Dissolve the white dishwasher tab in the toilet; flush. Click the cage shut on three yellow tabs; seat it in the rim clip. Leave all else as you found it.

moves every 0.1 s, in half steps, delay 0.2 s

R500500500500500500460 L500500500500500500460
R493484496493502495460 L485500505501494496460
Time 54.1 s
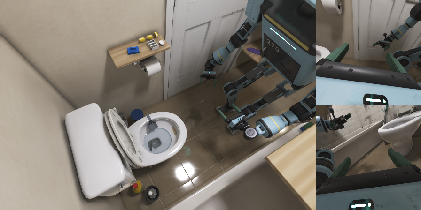C560 R604770454477508403404515524110e653697505 L617735379454507588588510546108e708700354

R481460492480504488460 L463498511502486488460
R472428488463504481460 L436492516506472481460
R462400486448502473500 L411488517510460471460
R460382488441498468500 L398478509512454468460
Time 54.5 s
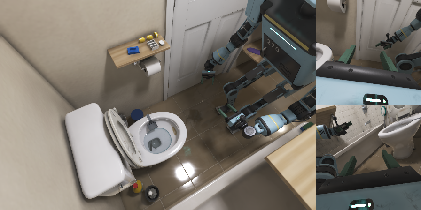C560 R600758452475491404407530521054e653696505 L606734382442510581581499559051e707700358

R461374492435494467500 L395468494511454465460
R466372497431488466500 L406460469501460464470e467502524
R467372502427484467500 L425456445487470461500e462502497
R466370506422480470500 L447456426473476460500e461504480
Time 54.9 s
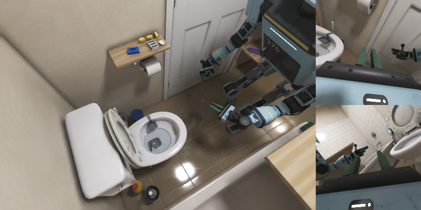C560 R593735450474458413416554499050e654697505 L587728380425522562559480578001e701701366

R466372508418476472500 L470464415461476460500e459502480
R463376511414472473500 L480460413458468463500
R460386515411470476500 L483448421462456474500
R458402516408468482500 L486446438472454486500
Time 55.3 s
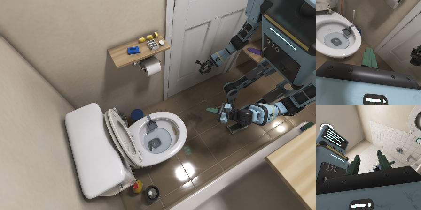C560 R585707452473420446433556451050e654698499 L579718362426556537536487592000e692701364

R456414518407468486500 L490450457483460495500
R453428519408468490500 L495468475492474498500
R453442519407468494500 L500486492
R455458522408470500500 L500500498
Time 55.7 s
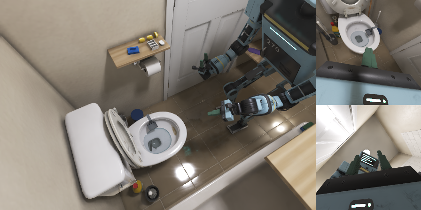C560 R576688456470405502455513412050e652701485 L577708352424564507508499600000e686700373

R457472522409470505500
R457486522410470511500
R459496522409470515500e481494439
R464506519410472521500e484492446
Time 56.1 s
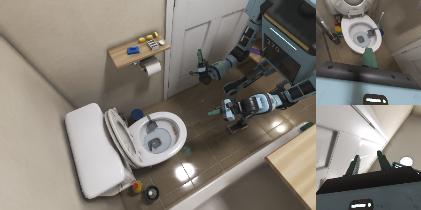C560 R566681460466424555477450417050e648701468 L577708352424564506507500600000e686700373

R466516516409476525500e488490447
R467522512411478527500e489488453
R470528506412480532500e481492474
R472530499413484536500e481494482
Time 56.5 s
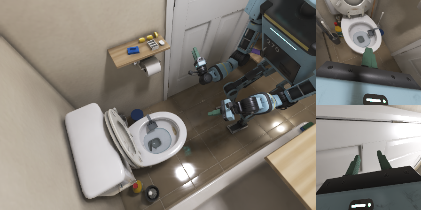C560 R558685464462473588507404474050e645699457 L577708352424564506508500600000e686700373

R471530492413488536500e478496489
R476526487425492530500e486496489
R480520486442494523500
R488514487464496515500
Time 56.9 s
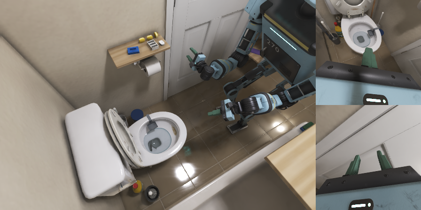C560 R553690462457513589529408527050e641698454 L577708352424564506508500600000e686700373

hold
hold
hold
R495504493482498507500e489502512
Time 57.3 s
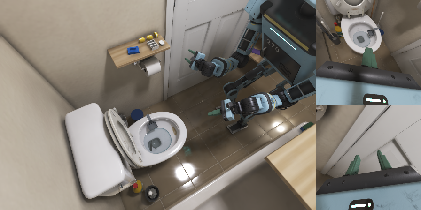C560 R551692461454524585535416542050e641697453 L577708352424564506508500600000e686700373

R489508484462498517500e486500509
R481508470440498523500e491498496
R478508455425496528500e493498493 L500500500
R479500443417494529500e491500502
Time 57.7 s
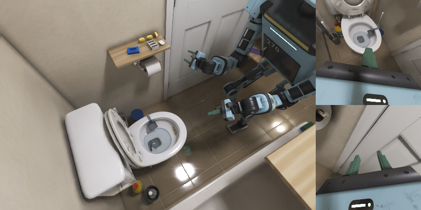C560 R548693456448544573544441567050e639697453 L577708352424564506508500600000e686700373

R482492435419494527500e499498496
R489486441433494519500e504496491
R495484452451494513500e498500502
R497490473472496507500e492502509
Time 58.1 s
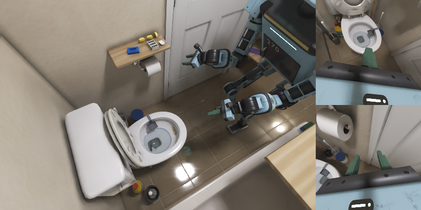C560 R545692444437564543547488587050e639697452 L577708352424564506508500600000e686700373

hold
R500500500
hold
hold
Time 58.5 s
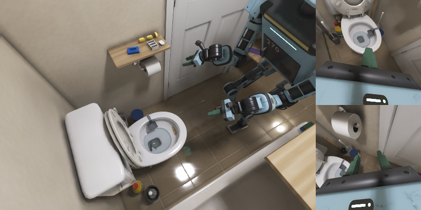C560 R545691441434567534546500589050e638697453 L577708352424564506508500600000e686700373

R500494500 L500494500
R500484500e498484500 L500482500e501486496
R498472500e500472502 L498470500e503472496
R498462500500500502500e500462502 L498464500500500502500e502464498
R500456500e498460500 L500458500e500462500
